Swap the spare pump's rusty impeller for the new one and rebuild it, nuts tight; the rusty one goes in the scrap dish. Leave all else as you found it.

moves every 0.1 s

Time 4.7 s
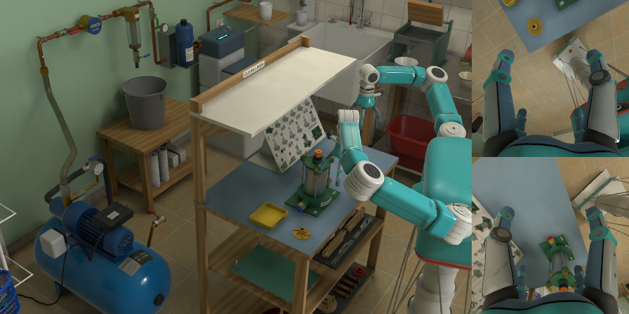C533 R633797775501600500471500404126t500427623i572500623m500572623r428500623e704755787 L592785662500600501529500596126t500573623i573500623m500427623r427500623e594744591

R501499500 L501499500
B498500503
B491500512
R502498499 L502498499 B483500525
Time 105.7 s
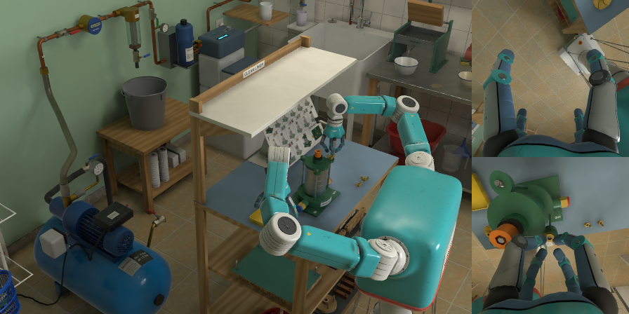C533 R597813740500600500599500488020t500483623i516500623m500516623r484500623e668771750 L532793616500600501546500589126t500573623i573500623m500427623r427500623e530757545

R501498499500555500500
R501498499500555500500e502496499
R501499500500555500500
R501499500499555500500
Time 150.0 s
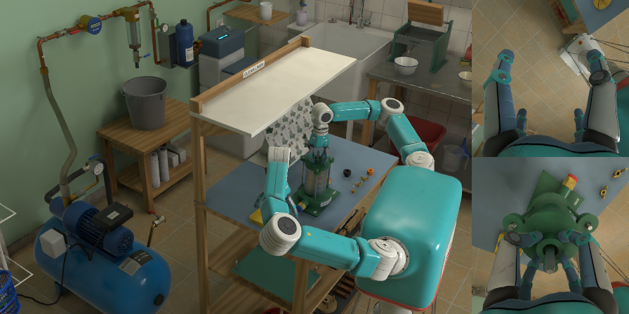C533 R582820733500600500563500422037t500475622i524500623m500526623r475500623e653773750 L532793616500600501546500589126t500573623i573500623m500427623r427500623e530757545

R501497500t500525487i465500477m500464477r536500477
R501493500t500524487
R501485499
R501470499i467500478e500486497
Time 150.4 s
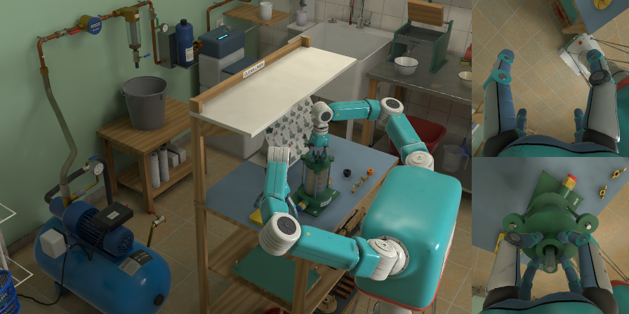C533 R582818733501600500563499422035t500476622i523500622m500525622r476500623e653772749 L532793616500600500546500589126t500573623i573500623m500427623r427500623e530757545

R502455499
R502443499
R504444501500499501500
R513459509
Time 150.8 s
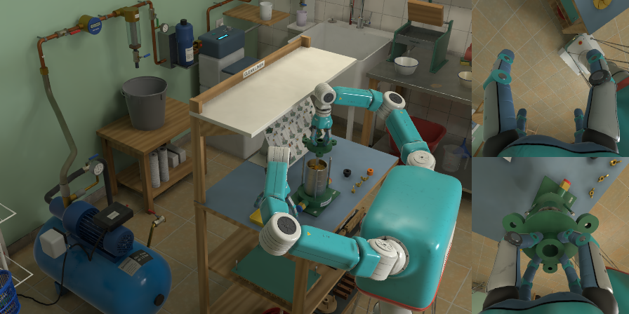C533 R583797735499600500564500423035t500476622i523500622m500525622r476500623e652764747 L532793616500600500546500589126t500573623i573500623m500427623r427500623e530757545

R525476518500500500500
R535487528
R540493532
R542497534
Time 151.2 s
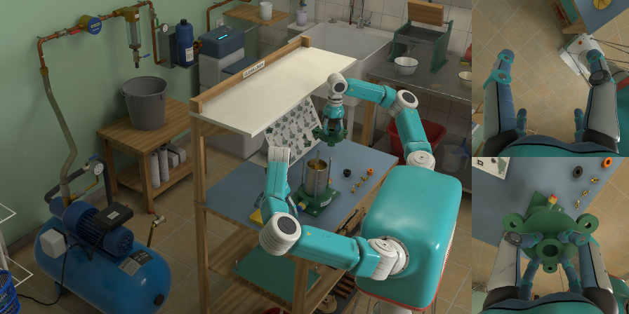C533 R597794748500600500563500423035t500476622i523500622m500525622r476500623e665763748 L532793616500600500546500589126t500573623i573500623m500427623r427500623e530757545

R542500534
R541504534
R540509533
R538515531
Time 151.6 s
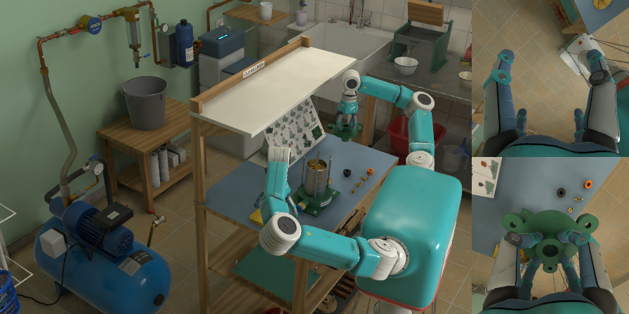C533 R614799764500600500563500423035t500476622i523500622m500525622r476500623e681765747 L532793616500600500546500589126t500573623i573500623m500427623r427500623e530757545

R537519529
R536523528
R535525528
R534526528
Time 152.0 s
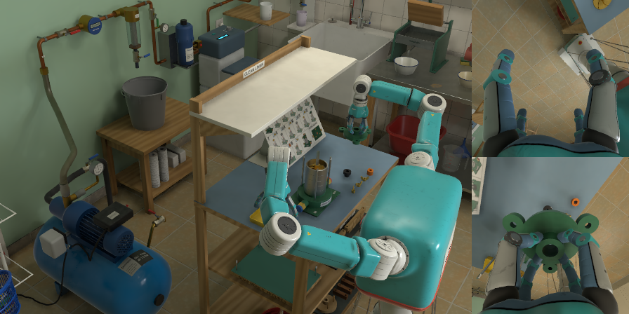C533 R629811777500600499563500423035t500476622i523500622m500525622r476500623e693765744 L532793616500600500546500589126t500573623i573500623m500427623r427500623e530757545

R533526528
R534526528
R534526527
R533526527
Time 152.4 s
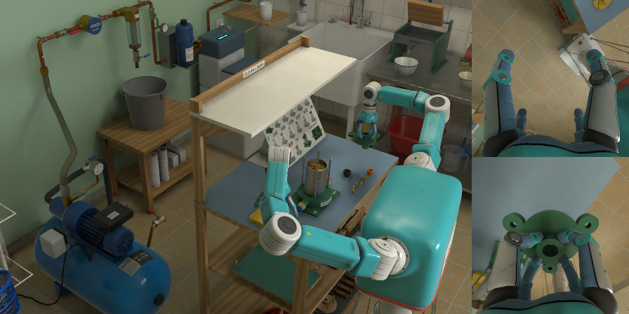C533 R641823788500600499563500423035t500476622i523500622m500525622r476500623e698766742 L532793616500600500546500589126t500573623i573500623m500427623r427500623e530757545

R533526528
R533525528
R534526527501500500500
R533528526
